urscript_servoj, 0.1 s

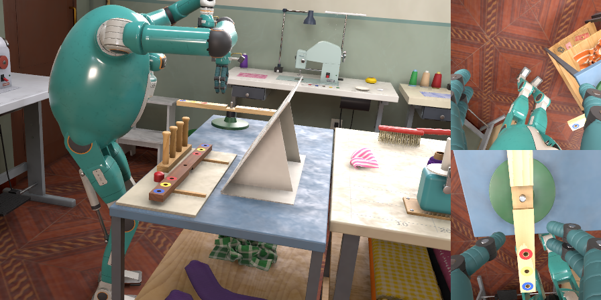R joints 100 40 -66 106 -89 98 14, 419 -27 965, 2 -4 -100, -28 -96 3, 49, tips 0 -34 145, 12 33 147, -12 33 146. L joints 66 90 -17 122 -69 112 2, 353 328 1076, 0 1 -100, 59 -81 -1, 126, tips 0 75 145, 12 -74 147, -12 -74 147. Torso joints 449. Base. Camera 280 -1903 1325, 9 95 -31, 100 -7 7
servoj([1.7534, 0.6999, -1.1467, 1.8564, -1.5570, 1.7187, 0.2445]) # right
rq_move(155) # right
set_thumb([0.000, -0.034, 0.145]) # right
set_index([0.012, 0.033, 0.147]) # right
set_middle([-0.012, 0.033, 0.146]) # right
servoj([1.1575, 1.5678, -0.3030, 2.1319, -1.2084, 1.9561, 0.0267]) # left
rq_move(0) # left
set_thumb([0.000, 0.075, 0.145]) # left
set_index([0.012, -0.074, 0.147]) # left
set_middle([-0.012, -0.074, 0.147]) # left
set_torso([0.449])
set_base([0.000, 0.000, 0.0000])

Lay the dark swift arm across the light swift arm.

servoj([1.7550, 0.6954, -1.1483, 1.8529, -1.5579, 1.7197, 0.2455]) # right
rq_move(154) # right
set_thumb([0.000, -0.035, 0.145]) # right
servoj([1.1502, 1.5733, -0.2988, 2.1306, -1.2082, 1.9520, 0.0201]) # left
set_base([0.000, 0.002, 0.0000])
